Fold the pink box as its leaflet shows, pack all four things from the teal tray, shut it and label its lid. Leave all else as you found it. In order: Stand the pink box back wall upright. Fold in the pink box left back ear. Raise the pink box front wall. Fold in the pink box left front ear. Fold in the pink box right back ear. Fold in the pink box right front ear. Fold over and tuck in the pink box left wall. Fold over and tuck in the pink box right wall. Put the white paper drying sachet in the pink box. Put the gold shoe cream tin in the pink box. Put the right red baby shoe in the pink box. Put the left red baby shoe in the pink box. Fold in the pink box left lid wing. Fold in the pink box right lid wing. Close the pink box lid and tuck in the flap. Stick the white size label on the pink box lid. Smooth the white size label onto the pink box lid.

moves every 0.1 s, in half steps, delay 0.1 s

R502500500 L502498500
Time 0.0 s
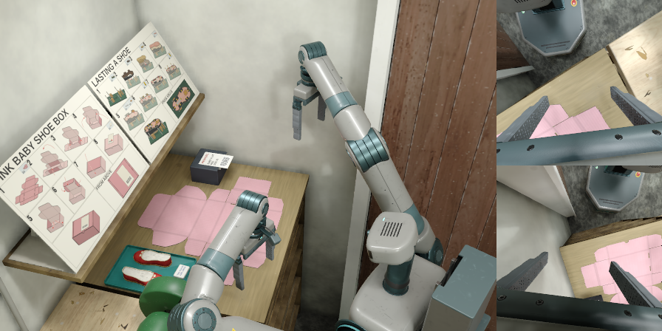C538 R541744607500600500437500423128e575714539 L494797500500600500437500423128e462747424

R502498500 L502496500
R502492500e498496504 L502492500e498496502
R504484500e498488504 L504484500e498488502
R504476500e498478504 L504476500e498478502
R504468498e498470504 L504468498e498470502
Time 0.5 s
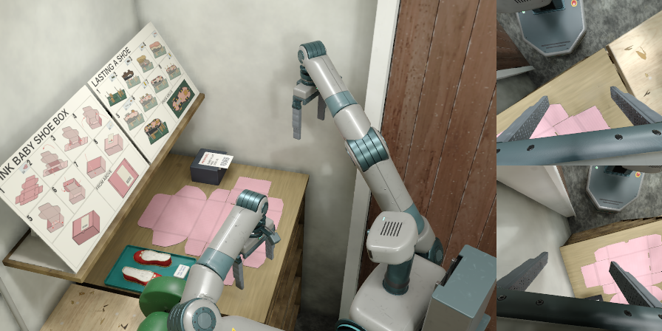C538 R541743607500600500437500423128e575714539 L494796500500600500437500423128e462746424

R502460498e498462504 L502460498e498462502
R502452500e498454504 L502452500e498454502
R504446500e498450506 L502444500e500448502
R504438500e497450510 L502438500e500446504
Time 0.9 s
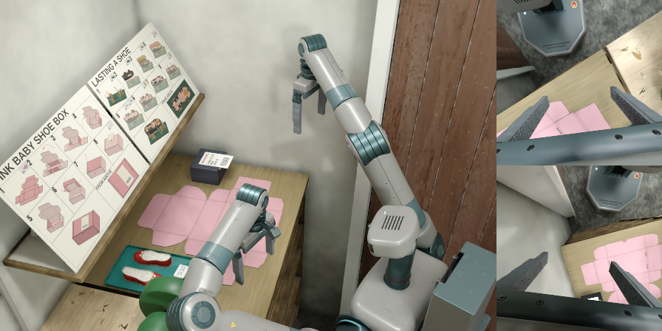C538 R541737607500600500437500423128e575707539 L494790500500600500437500423128e462740424

R504434500e497450512 L502434500e502444504
R502436500e497448512 L504436500e502444504
R502442500e498448506 L504440500e500446502
R504446500e498448504 L504444500e498448502
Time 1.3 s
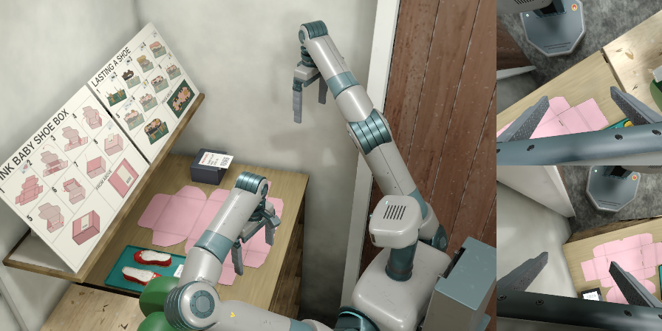C538 R541726607500600500437500423128e575699540 L494779500500600500437500423128e462730424

R504446500e498448504 L502446500e498448502
R504446498e498448504 L502446500e498448502
R502444498e498448504 L502444500e498448502
R502444500e498448506 L502442500e500448502
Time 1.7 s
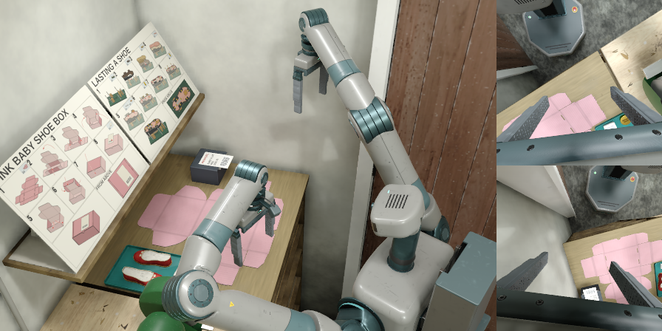C538 R541717607500600500437500423128e575689540 L494770500500600500437500423128e462721424

R504446500e498448506 L502444500e498448502
R504444500e498450506 L502444500e500448502
R504446500e498450506 L504446500e498448502
R504446500e496450504 L504446500e498448502
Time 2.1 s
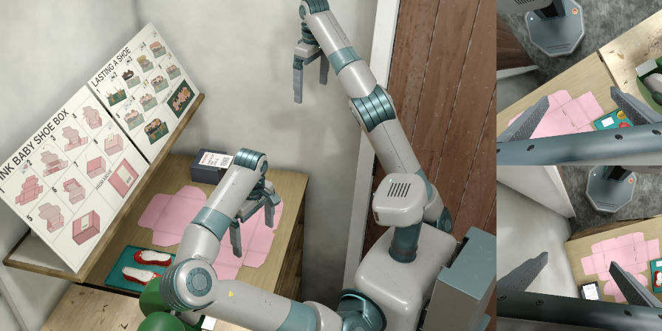C538 R541708607500600500437500423128e575680540 L494761500500600500437500423128e462712424

R504448500e496448504 L504448500e498448504
R502444500e496448504 L502444500e498448504
R502444498e498446504 L502444500e498448502
R502442498e498448506 L502440498e500446502
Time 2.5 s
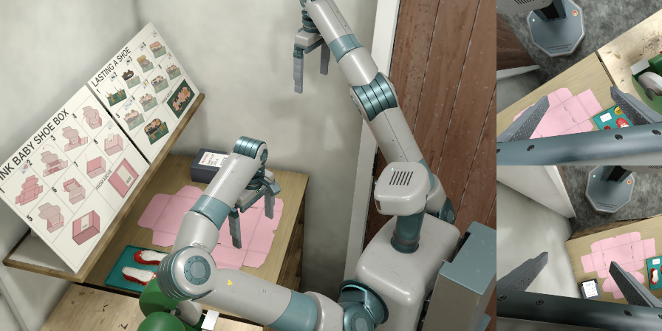C538 R541699607500600500437500423128e575671540 L494752500500600500437500423128e462703424

R504444500e498448506 L504444498e500448502
R504446500e498448506 L504444498e498448502
R504448500e498448504 L504446500e498448504
R504446500e498448506 L502444500e498448504
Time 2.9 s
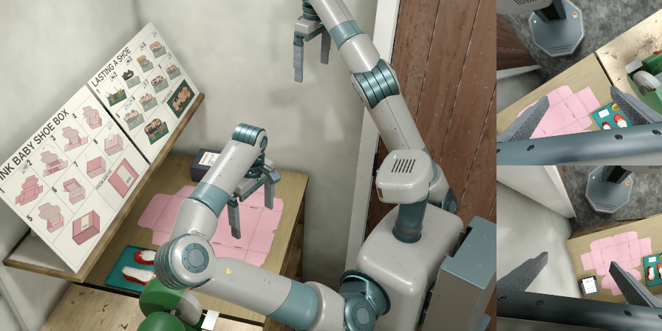C538 R541690607500600500437500423128e575662540 L494742500500600500437500423128e462694424

R504446500e498448504 L502446500e498448504
R504442500e498448506 L502444500e498446504
R504442500e496448506 L504442500e500446504
R504444498e496448504 L504444500e500446502
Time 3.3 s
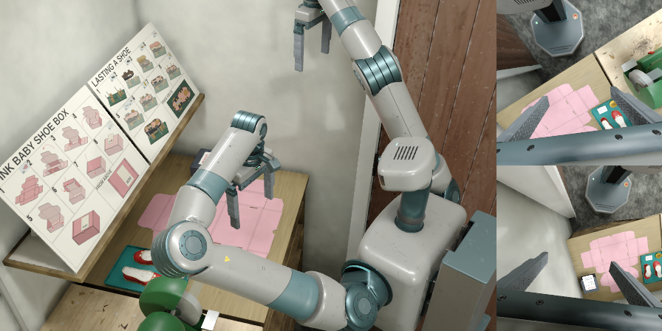C538 R541681607500600500437500423128e575653540 L494734500500600500437500423128e462685424

R504446498e496448504 L504444500e500448502
R504446498e498448506 L502444500e498448502
R504446500e498448506 L502444500e498448504
R504446500e498448506 L502446500e498448504
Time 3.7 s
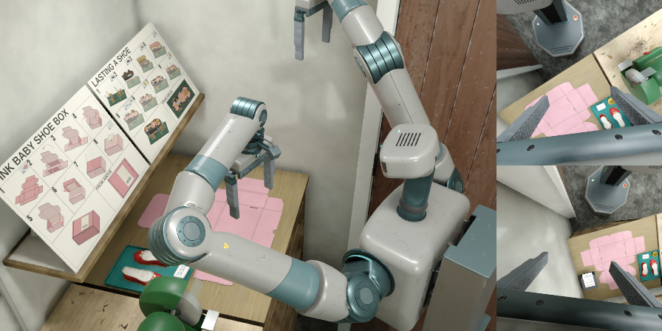C538 R541672607500600500437500423128e575644539 L494724500500600500437500423128e462675424

R504444500e498448506 L504444500e498448504
R504444500e496448506 L504444500e498448502
R504444500e496448506 L504444498e498448502
R504446500e496448506 L504444498e498446502
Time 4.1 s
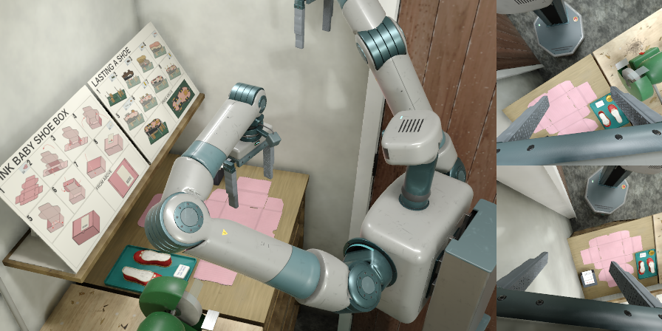C538 R541662607500600500437500423128e575635539 L494715500500600500437500423128e462666424

R504444500e498448506 L504444500e498446502
R504444498e498448506 L504442500e500446504
R504446498e498448506 L504446500e498448504
R504450500e496450502 L504450500e498450502
